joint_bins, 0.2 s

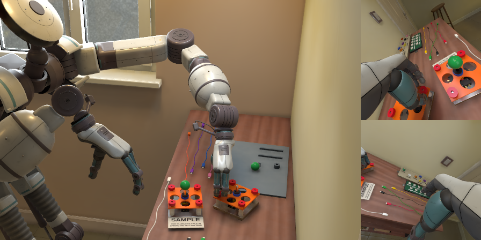R joints 83 65 -29 126 -113 98 -135, 618 -331 319, 0 0 -100, 100 0 0, 119, tips 21 -14 152, 30 130 154, 6 130 155. L joints 123 39 -112 92 110 -36 -21, 787 71 85, 1 -1 -100, -45 89 -1, 29, tips 21 -33 153, 34 -83 154, 9 -83 154. Torso joints 464. Base. Camera 1216 -1279 1059, -35 82 -45, 92 40 1

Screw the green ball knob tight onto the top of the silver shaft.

128 128 128 128 128 128 128 255 128 128 128 128 128 128 128 128 128 136 135 121 137 116 132 152 62 128 128 128 128 128 128 128 128 128 128 128 128 128
